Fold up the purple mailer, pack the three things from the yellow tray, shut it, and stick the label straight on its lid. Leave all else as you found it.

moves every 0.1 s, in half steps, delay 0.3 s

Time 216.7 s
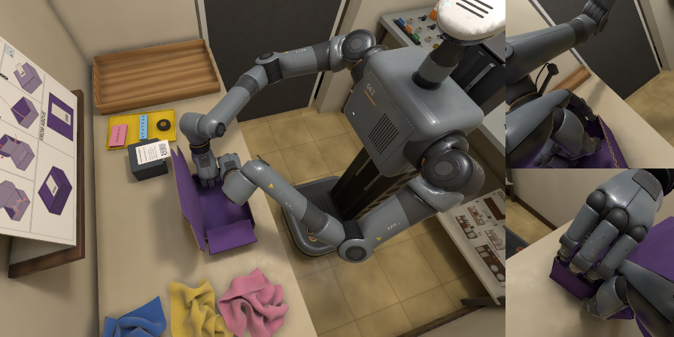C561 R471704357495598516530517406007t517538623i525561624m506562624r486561621e519654439 L490693357494598519529520406031t517477624i526430624m506429624r485429621e575677294

Rt500504499i500497499 L500528500i500498501
Rt500506498i500496499m500499500 L500530500i500498501
Rt500505498i500497499 L500534500
Rt500504499 L500536500
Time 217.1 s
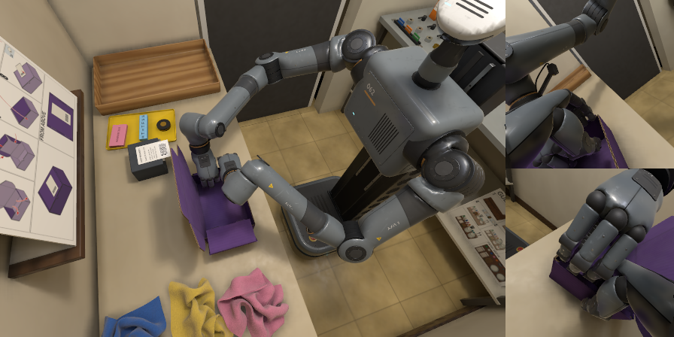C561 R471704357494598516530517406009t517537623i525561624m506563624r486560621e519654439 L490693357494598519529520406031t517477624i526429625m506429624r485429621e575677294

Rt500503499m500501500
hold
Li500500501
Rt501505499 Li500501501
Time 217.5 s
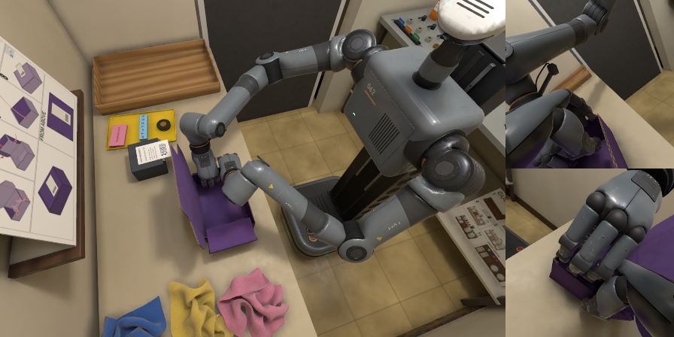C561 R471704357494598517530517406008t516537623i525561624m506562624r486560621e519654439 L490693357493598520529521406032t517477624i526428625m506429624r485429621e576678294

Rt501506498m500499500 Li500502501
Rt501507498i500497499
Ri500498500 Li500502500m500499501
Rt501514495i500494498m500498499r500498499 L500502500i500502499m500499502
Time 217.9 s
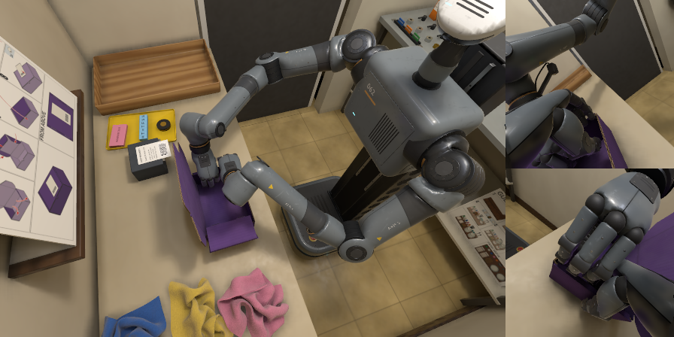C561 R471704357494598516530517406009t516537623i525560624m506563624r486560621e519654439 L490695357494598519528520406032t517477624i526427625m506429624r485429621e576678294

Rt503524490i499488496m500495498r500496499 L500486500
Rt504530486i499485494m500493497r500495498 L500468502m500498502
Ri499485494 L500458502m500497501
Rt504527487 L506454486500500500500t500505500i501495500m500495500r500495500e494492496
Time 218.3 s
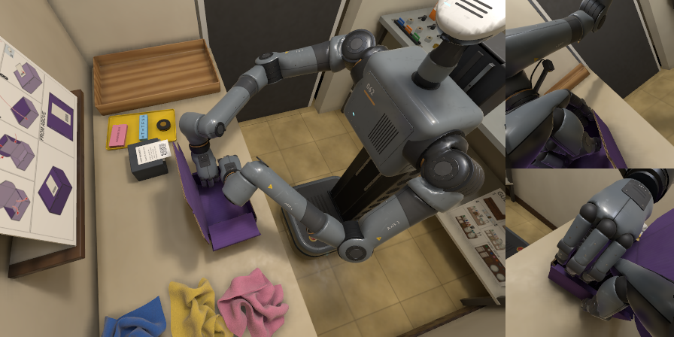C561 R471704357495598516530517406007t517537623i525560624m506562624r486561621e519654439 L490696357494598518529519406030t517477624i526429626m506431624r485429621e576678294

Ri499484494 L515448458504500502500t500509500i501490500m500491499r499491500
L514452434510500504500
L503468416516500504500
L495482408520500505500
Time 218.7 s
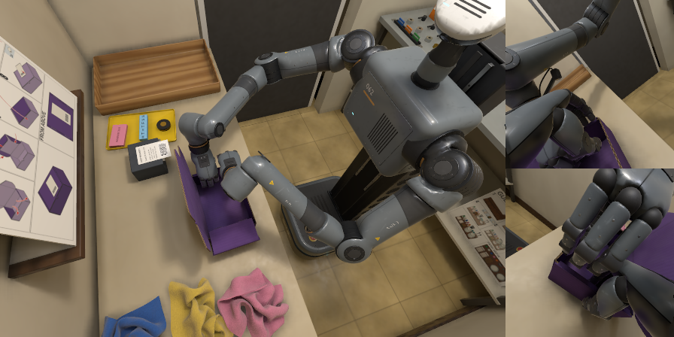C561 R471704357495599516530517406005t516539622i525559624m506561623r486561621e519653439 L490688356495598517529518406033t517478624i526429625m506428626r485428621e574676294

L495490406520500505500t500506500i501494500m500494500r499494500
L499494404518500505500t500511500i501489500m500489500r499489500
L503496406516500506500t500511500i501490500m500490500r499489500
L507500406514500504500
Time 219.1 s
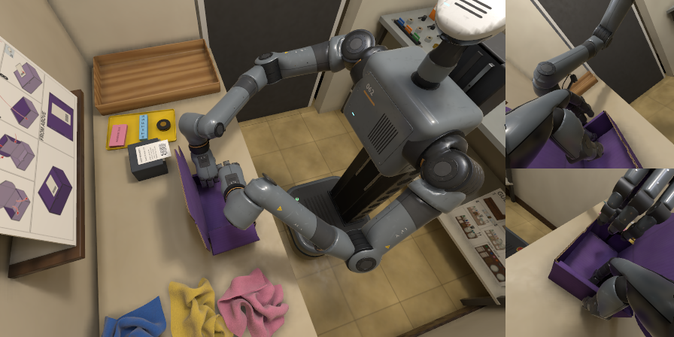C561 R471704357495599516530517406005t516539622i525559624m506561623r486561621e519653439 L491680339491596528528529409049t517486624i527420625m506420625r485421621e579676287

L509500408514500504500
L507502408514500504500
L507502408514500504500
L506500428510500504500
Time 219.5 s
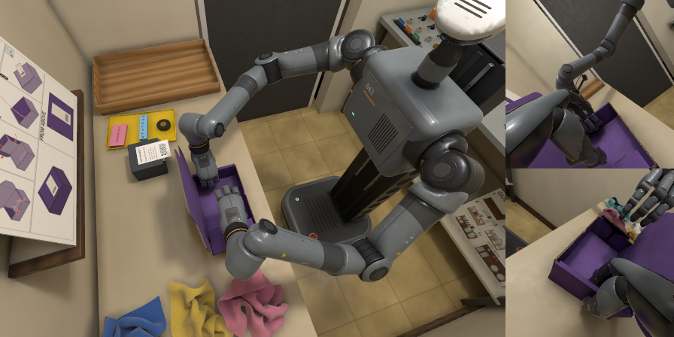C561 R471704357495599516530517406004t516539622i525559624m506561623r486561621e519653439 L492679318487591540527542413071t516497624i528410625m506409625r483409621e584675281

L503500466
hold
hold
hold
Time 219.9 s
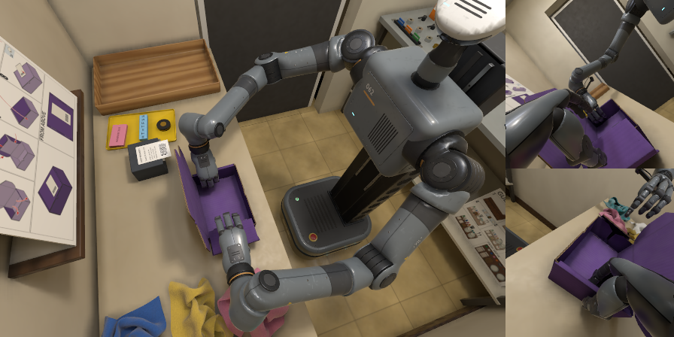C561 R471704357495599516530517406004t516539622i525559624m506561623r486561621e519653439 L493679299484585550525552418073t516498624i528409625m506409625r483408621e585673277

hold
hold
R502500500
hold
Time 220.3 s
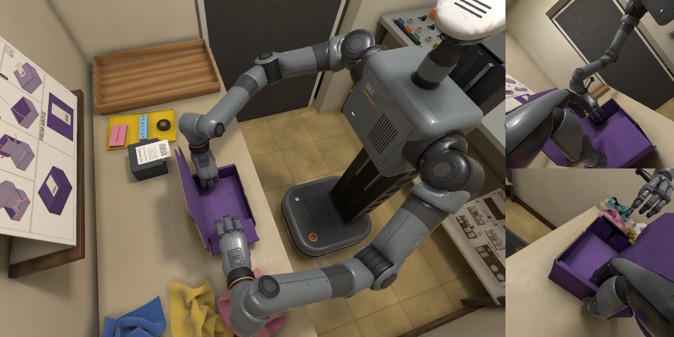C561 R471704357495599516530517406004t516539622i525560624m506561623r486561621e519653439 L493679298484586549525552418073t516498624i528409625m506409625r483408621e585673277

hold
hold
L498524500
L496548502502498500500t500498500i500502500m500503500r500504500
L494556504502496500500t501496500i500501500m500501500
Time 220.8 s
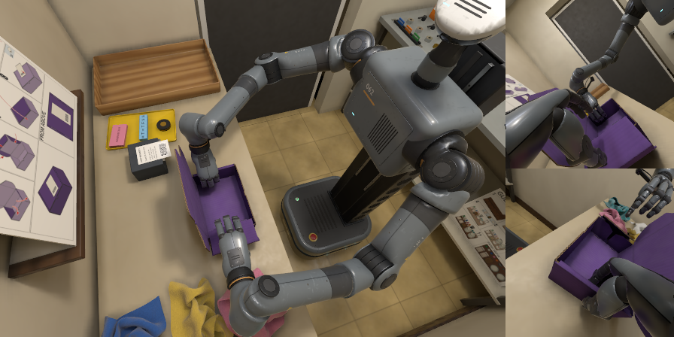C561 R471704357495599516530517406004t516539622i525560624m506561623r486561621e519654439 L493679299485586549525552418073t516498624i528409625m506409625r483408621e585673277

L492552508498494500500t501486500i500507500m500504499
L489540526494496498500t500499500i500500499m500501500
L487526540490500496500t500491500i500506500m500505500r500502500
L489522538486500494500t500501500i500501500m500502500
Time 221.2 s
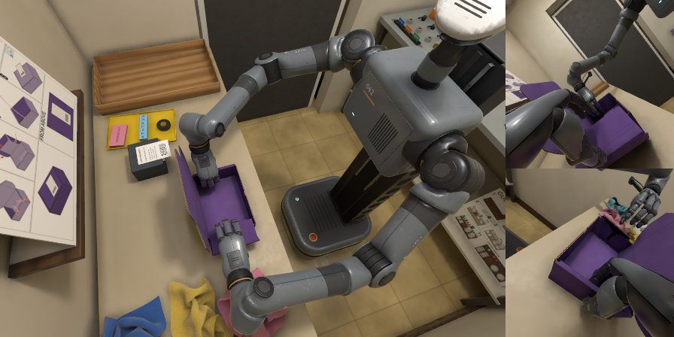C561 R471704357495599516530517406004t516539622i525560624m506561623r486561621e519654439 L492689299484585550527552419068t517495624i527411625m506411625r484412621e586675279

L489524532486500494500t501499500i500503500m500502500r500503500
L489526528486502494500t502494501r501506500
Rm500496499 L491526526488502494500t502486501i500503500m500502500r501506500
L493524524488502494500t501484501i500503500
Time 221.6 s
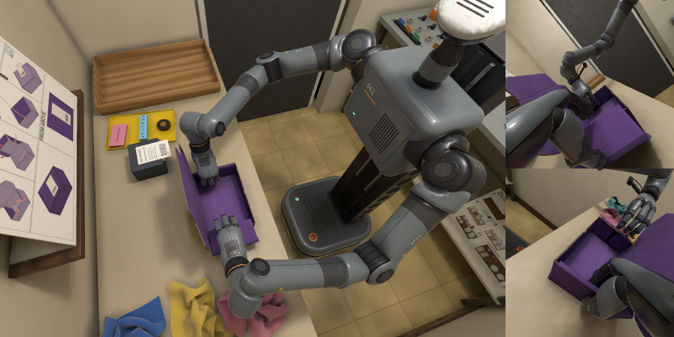C561 R471704358494598517529518406004t516538623i525558624m506559623r486559620e519653440 L490693304486591540530542414069t515500623i527415625m506415624r484414621e586676280

L493522522490502494500m500501500
Rt505530486 L493520522490502494500
L495520522490502494500
L497522518492502496500
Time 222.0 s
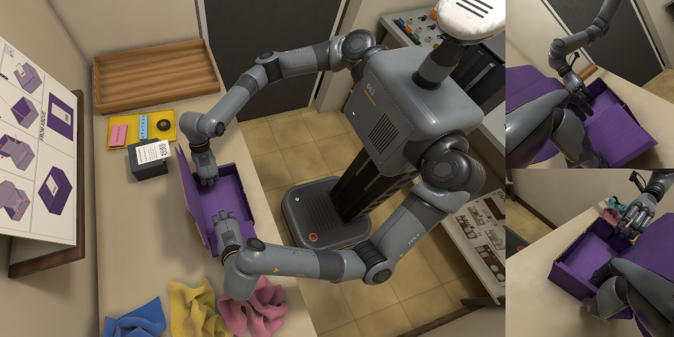C561 R471704358494598517529518406005t516537623i524558624m506559623r486559620e519653440 L489695307490596525532527409072t516506623i527418625m506416624r484420621e584674280

L496520512496502496500
L496520510496502496500
L498520510496502496500
L498520510496502496500
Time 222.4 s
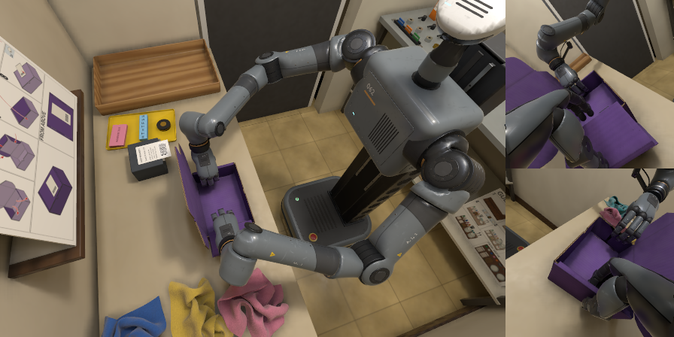C561 R471704358494598517529518406004t516538623i524558624m506559623r486559620e519653440 L489697308495599512533513406072t516506623i527419625m506416624r484420621e582673280

L498522508496502496500t501482501
L498530506498500498500t501481501i500501500
L500536504502500498500t501480501i500502500m500501500
L500536504504502500500t501479501i500502500
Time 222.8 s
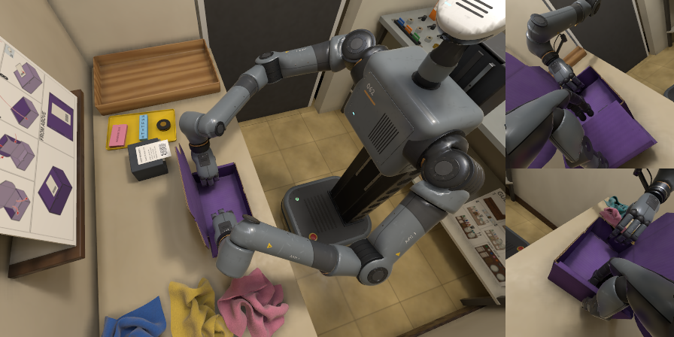C561 R471704358494598517529518406004t516538623i524558624m506559623r486559620e519653440 L489698307498600504533504406071t516505623i527419625m506416624r484420621e580671280

L498532506t502478501i500502500m500501500
L496528506t502480501i500501500
L496522504t501485501i500498500m500499500
L500508494506500502500t500492500i500502500m500503500r500504500
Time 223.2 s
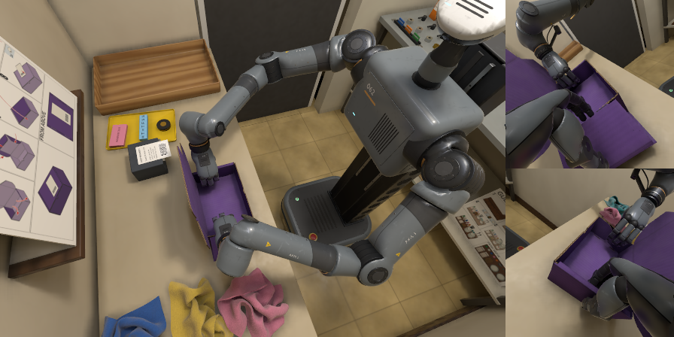C561 R471704358494598517529518406005t516537623i524557624m506559623r486559620e519653440 L490703305499600499533500406070t516505623i527421625m506417624r484420621e581672280

L502502496t500492499i500504500m500505500r500505500
L502502498t500491499i500506500r500505500
R500502498 Lt501490498i499507499m500506499r500505500
Lt501490499i499507499m500506499r500505500
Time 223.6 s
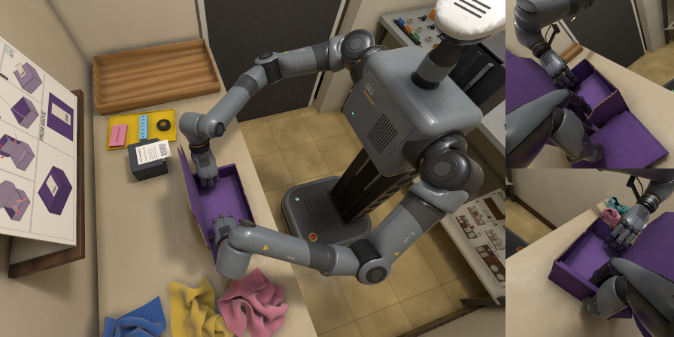C561 R471704357495599516530517406004t516538623i525558624m506560623r486559620e519654440 L489706306499600503532503405050t517487624i526422625m506418624r485422621e581673280

Lt501491499i499507499m500506499r500505500
R500500500 Lt500491499i500506499m500506500r500505500
Lt500491498i500506499m500506500r500505500
Lt500491498i500506499m500506500r500505500
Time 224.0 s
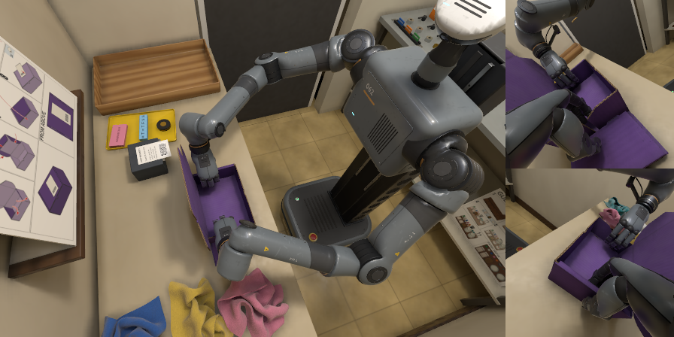C561 R471704357495599516530517406004t516538623i525558624m506560623r486559620e519654439 L489706306499600503532504405031t518475622i526430624m506426624r485429621e582673280

Lt501492498i500506499m500505499r500504500
Ri499484493r500497499 Lt501493498i500506499m500505499r500504500
Lt500494498i500505499m500505499r500504500
Lt500494499i500505500m500504500r500504500
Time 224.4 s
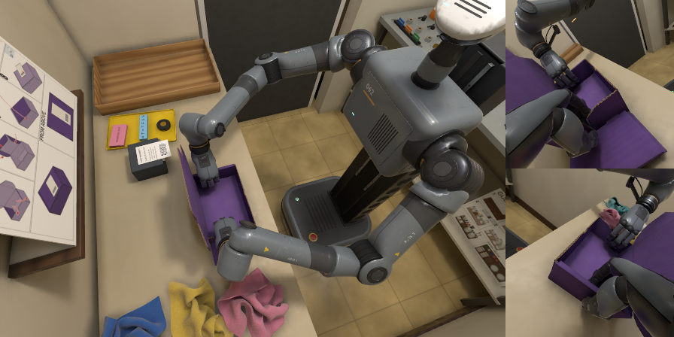C561 R471704357495599516530517406004t516538623i525559624m506560624r486559620e519654439 L489706306499600503532504405013t518465620i525438622m506433623r486435621e582673280

Lt500494499i500505499m500504500
Lt501494499i499506499m500504500r500503500
Lt500500501i500503500m500503500r500504500
L500500500t500498500i500504500
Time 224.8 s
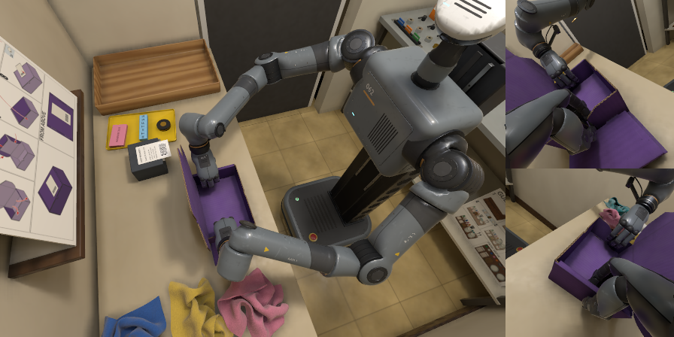C561 R471704357495599516530517406004t516539623i525559624m506560624r486560620e519654439 L489706306499600504532504405000t518457619i524443622m506439623r486440621e582673280

Lt501494498i500506498m500503499
Lt501491496i500506497m500503499r500503499
Lt501490496i499507497m500504499
Lt501488495i499508497m500505498r500504498
Lt502489495
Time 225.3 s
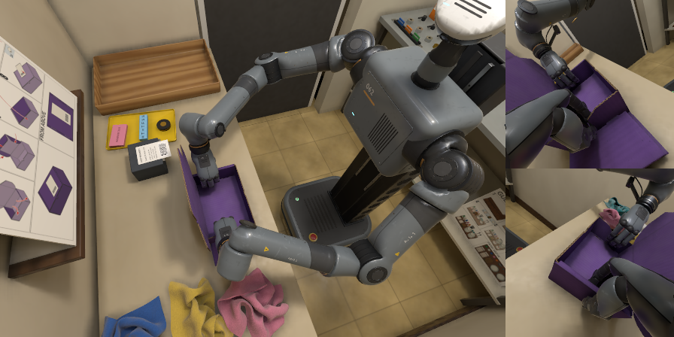C561 R471704357495599516530517406004t516539623i525559624m506560624r486560620e519654439 L489706306499600504532504405000t518457620i524445623m506441623r486442621e582673280

Lt501496498i500503499m500502499r500501500
Lt500501500i500499500m500499500r500499500
Lt500502500i500498500m500498500r500498500
Lt500502500i500498500m500498500r500498500
Lt500503501i500498500m500498500r500498500
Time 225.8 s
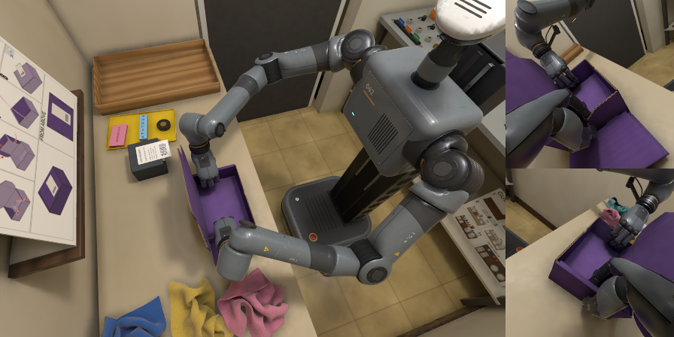C561 R471704357495599516530517406004t516539623i525559624m506560624r486560620e519654439 L489706306499600504532504405000t518456619i524446623m506441623r486442621e582673280

L500500500t500507501i500496500m500496500r500495500
Lt499515504i501493501m500495501r499492500
Lt499519504i501492501m500495501
Lt499518504
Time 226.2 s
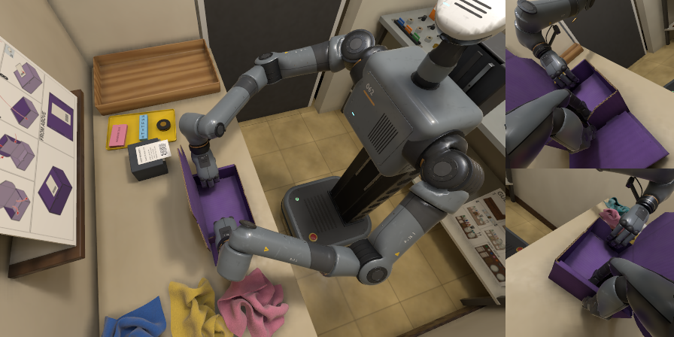C561 R471704357495599516530517406004t516539623i525559624m506560624r486560620e519654439 L489706306499600504532504405000t518456619i524443623m506438624r486440621e582673280

Lt499515502i500496501
Lt499510502
hold
Lt500502500
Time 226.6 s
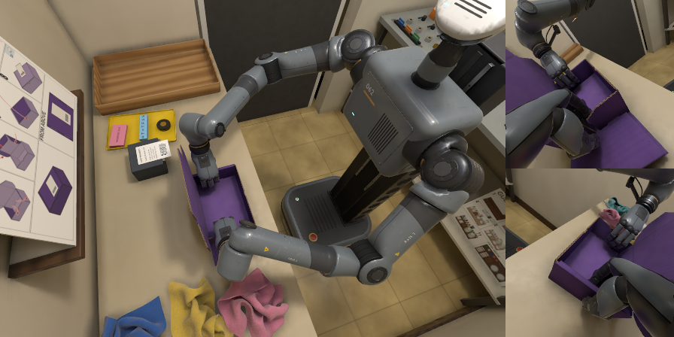C561 R471704357495599516530517406004t516539623i525559624m506560624r486560620e519654439 L489706306499600503532504405024t517474623i525434624m506433624r486432621e582673280

L500498500t500502500i500498500m500497500r500498500
L500474500t500507499i501492500m500492500r499492500
L500442500t500502499i500497500m500497500r500497500
L502426498502500500500t501505499i501494500m500494500r499494500
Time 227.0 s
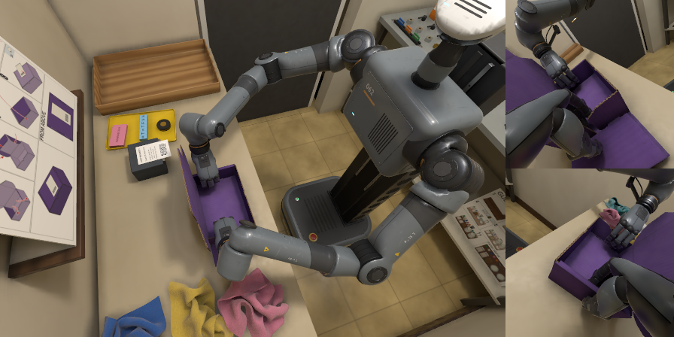C561 R471704357495599516530517406004t516539623i525559624m506560624r486560620e519654439 L489706306499600503532504405034t516482625i525432625m506432624r486432621e582673280

L506426492506500502500t501509499i501491500m500490500r499491500
L513436482518500505500t500505500i501490500r499491500
L519446471528500509500t500501500
L523452465534502511500t500497500
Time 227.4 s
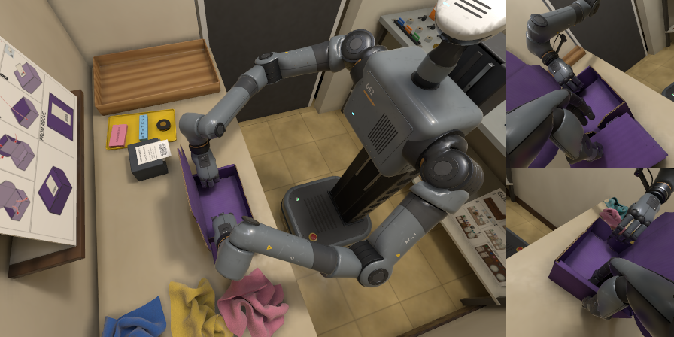C561 R471704357495599516530517406004t516539623i525559624m506560624r486560620e519654439 L489695305498600504532504405043t516487624i526427625m506427625r485426621e580670278

L523456465534502511500
L515472478524500507500
hold
hold
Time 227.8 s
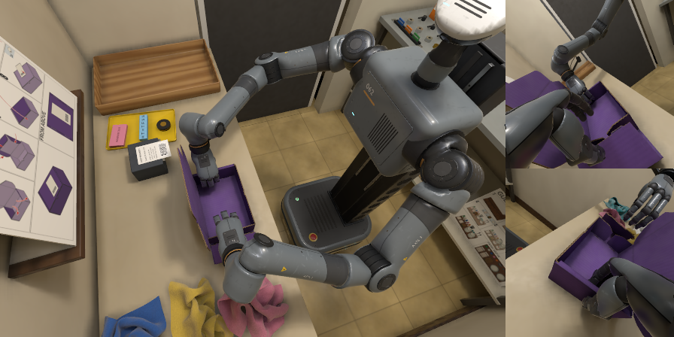C561 R471704357495599516530517406004t516539623i525559624m506560624r486560620e519654439 L493682301492597523531524408057t517491623i527417625m506417625r484417621e584670276

hold
L500500500
L500500500e508488484
Le517468459
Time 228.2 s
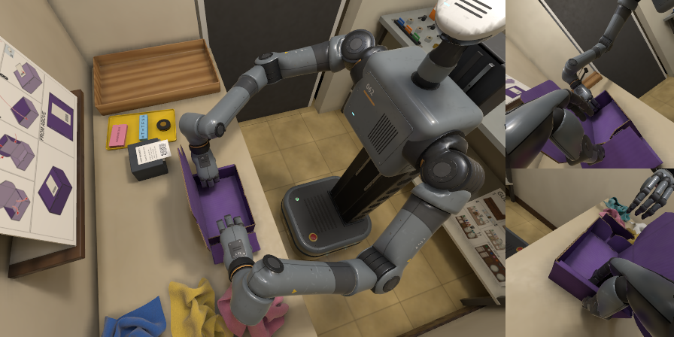C561 R471704357495599516530517406004t516539623i525559624m506560624r486560620e519654439 L495679298489594533530535411056t517490623i527417625m506417625r484417621e586671275

L500498500e522452447
Le520446449
Le517444455
Rt505528486i499483492r500497500 Le515442460
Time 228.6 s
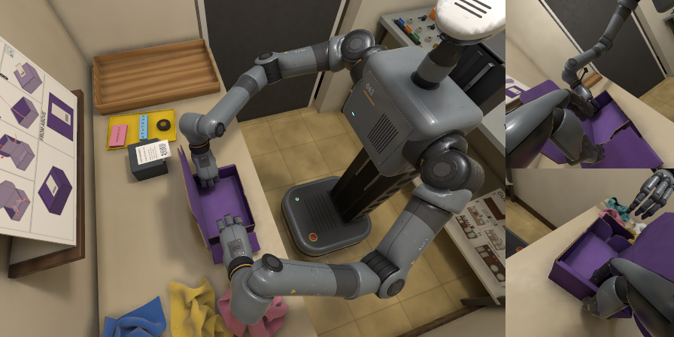C561 R471704357495599516530517406004t516539623i525559624m506560624r486560620e519654439 L495679298489594533530534411056t517490623i527417625m506417625r484417621e587668271

Le509442466
L500500500e507438470
L500500500502498500500t500502500i500498500m500498500r500498500e509438474
Rm500495498r500496499 L508502500502486502500t500507500i501493500m500492500r499492500e531464477
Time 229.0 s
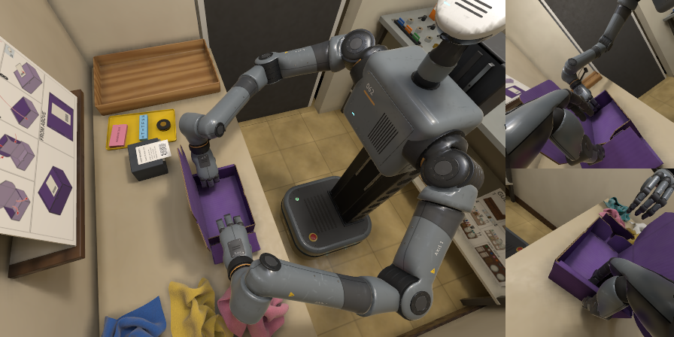C561 R471704357495599516530517406004t516539623i525559624m506560624r486560621e519653439 L495679298489594532530534411056t517490623i527417625m506417625r484417621e591655261

L518504499504472506500t500511500i501490500m500489500r499489500e559486476
L524504501506466506500m500492500
L524504501506466506500
L522506503506466506500
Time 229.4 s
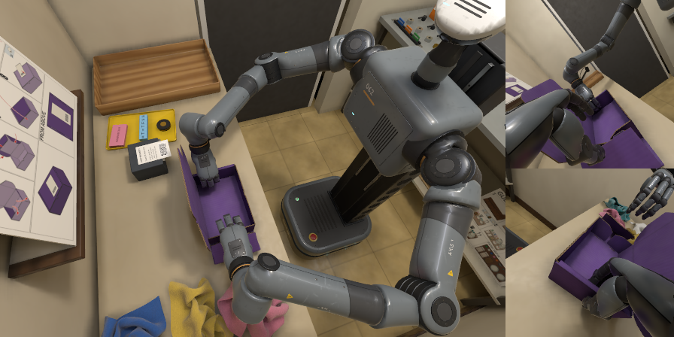C561 R471704357495599516530517406004t516539623i525559624m506560624r486560621e519653439 L495679298487594532534535413061t517492623i527414625m506414625r484414621e595644255

L520506503506464506500
L520506503504464506500
L520506501504466506500
L518504501504470506500
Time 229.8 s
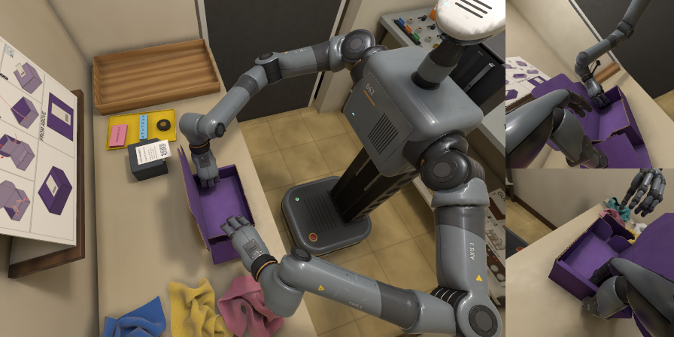C561 R471704357495599516530517406004t516539623i525559624m506560624r486560621e519654439 L500680298474591531554541426078t517501623i528407625m506406625r483406621e611641250

L514506498504472504500
L512504500504476504500
L510502502504482504500
L508502504504486504500e524528503
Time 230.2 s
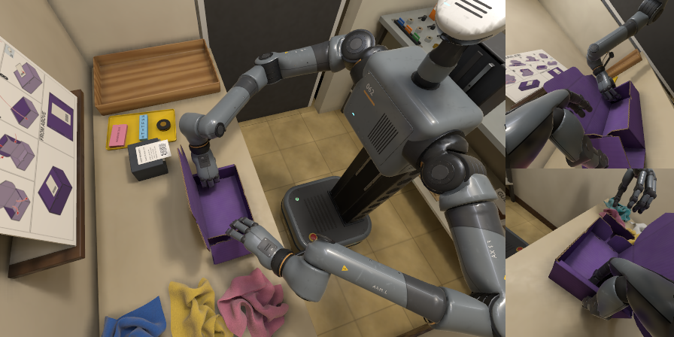C561 R471704357495599516530517406004t516539623i525559624m506560624r486560621e519654439 L504681298463589526569545444078t517501623i528407625m506406625r483406621e622631249

L508506510502486504500e526550505
L508504508502486504500e530562509
L508504502504480504500e537586519
L512508500504472504500e547614535
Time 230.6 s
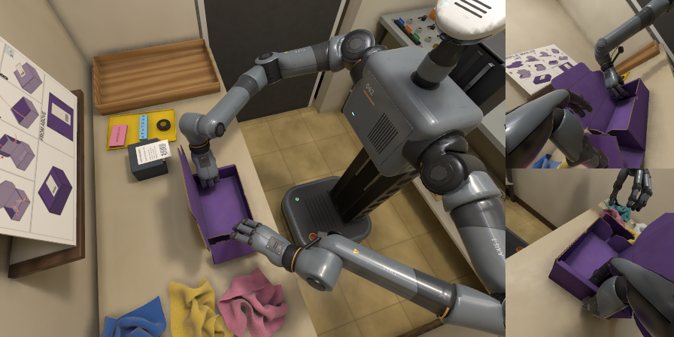C561 R471704357495599516530517406004t516539623i525559624m506560624r486560621e519654439 L506681298457587523576549456078t517501623i528407625m506406625r483406621e627629249

L514512498502466508500e550632557
L514518494500464510500e546634575
L512522494500464510500e539628591
L508524494500464510500
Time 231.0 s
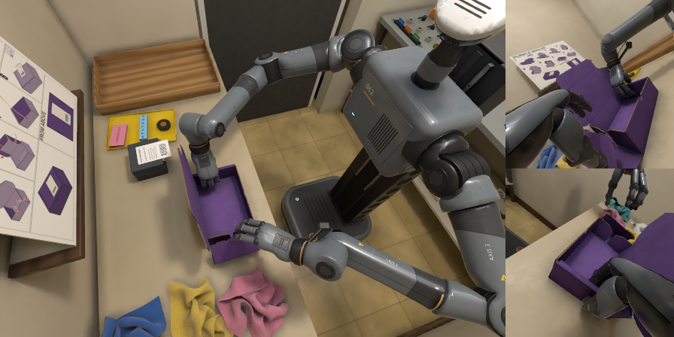C561 R471704357495599516530517406004t516539623i525559624m506560624r486560621e519654439 L508682299452586518580552470078t517501623i528407625m506406625r483406621e635648253

L506526496500464510500
L506528496500464510500
L506530496498466508500
Rt505527487i499483493r500495498 L504530496498466508500
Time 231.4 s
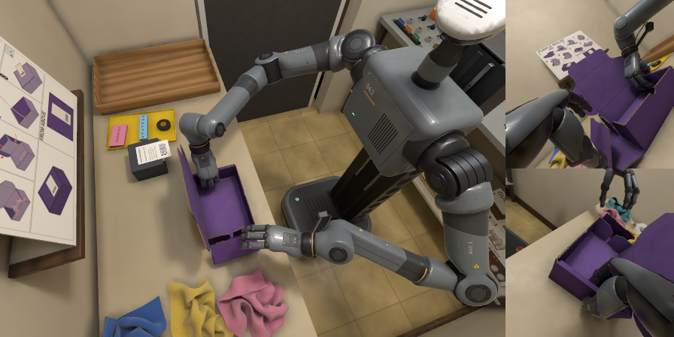C561 R471704357495599516530517406004t516539623i525559624m506560624r486560621e519653439 L511686297442581504581558493078t517501623i528407625m506406625r483406621e644675272

L502534496498464510500
L502542496498464508500e495530652
L502544498498472506500e491512616
L502536500498486502500e498504558
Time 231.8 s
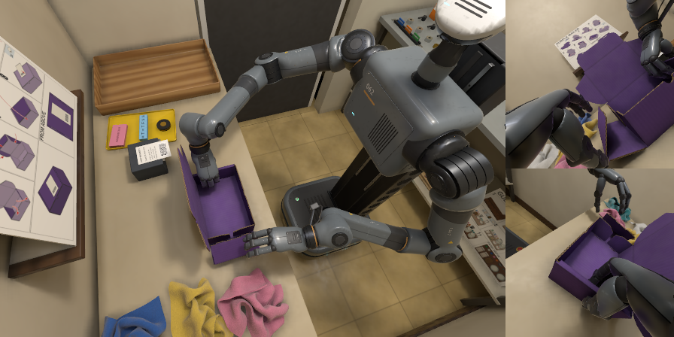C561 R471704357495599516530517406004t516539623i525559624m506560624r486560621e519653439 L512692295438577488576563515078t517501623i528407625m506406625r483406621e647691300

L500524500e500500514
L500510498e502500500
Le502500498
hold
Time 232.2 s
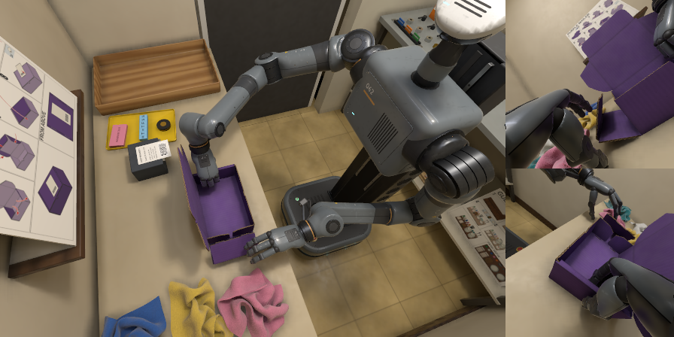C561 R471704357495599516530517406004t516539623i525559624m506560624r486559621e519654439 L512701295438575475569567529078t517501623i528407625m506406625r483406621e646695325

hold
L488500496500502500500e491504474
L476500493e483506451
L472500491500502500500e478504445
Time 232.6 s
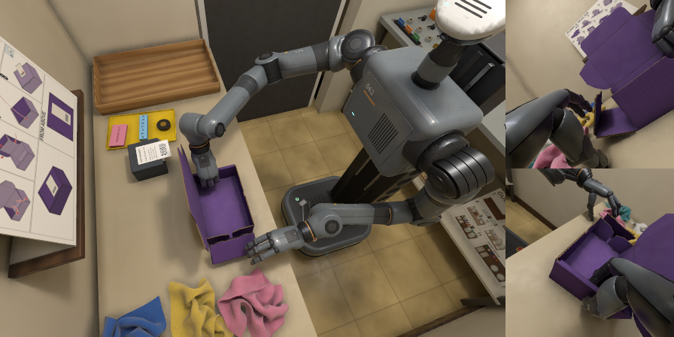C561 R471704357495599516530517406004t517539623i525559624m506560623r486559621e519654439 L512702295438575475569567529078t517501623i528407625m506406625r483406621e646695325

L472500493500504500500e477502459
L472500493500504500500e475502473
L474496493500506500500e477502473
L476488501500518500500e486492438
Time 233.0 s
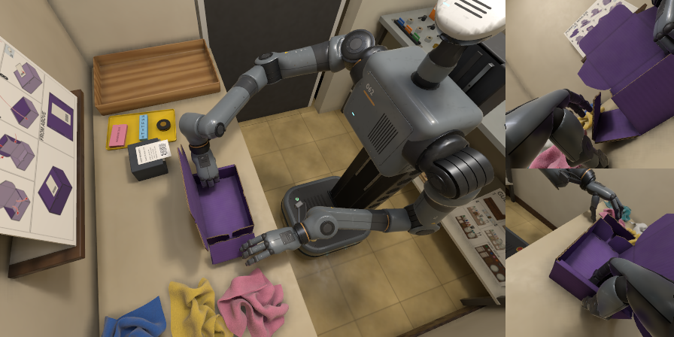C561 R471704357495599516530517406004t517539623i525559624m506560623r486559621e519654439 L507702293438575476569567527078t517501623i528407625m506406625r483406621e641696314

L480478511500530500500e493478400
L482478515500536496500
L484480516500538494500t500499501
L485480518502536494500
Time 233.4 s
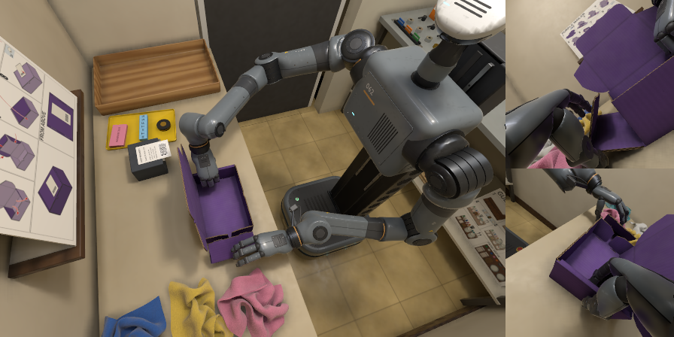C561 R471704357495599516530517406004t517539623i525559624m506560623r486559621e519653439 L502701293436575480571567522078t517501623i528407625m506406625r483406621e638696307

L485484518502536492500
L487486520500536490500t500498500
L487488520500536490500
Rt503527486r500498500 L487490520500536490500
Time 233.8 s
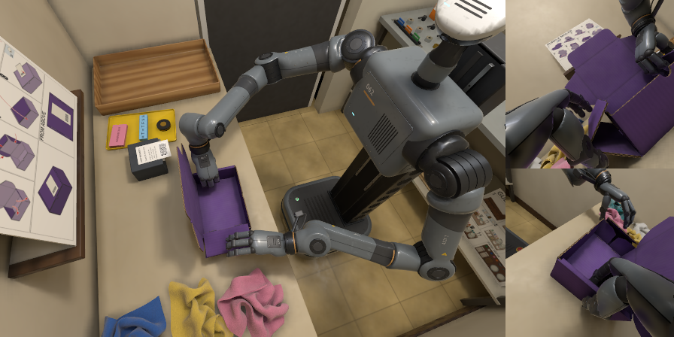C561 R471704357495599516530517406004t517539623i525560624m506560623r486558620e519654439 L498697297436577498577564502079t517502624i528407625m506406625r483406621e635686281

L487490520498536490500t501500500i500503500m500503500r500502500
L487494518498534490500t501496501i500502500m500501500r501506500
L488498514496534488500t501485501i500507501m500503500
Rt503527487r500497499 L488500510494532488500t501473500i499512501m500506500
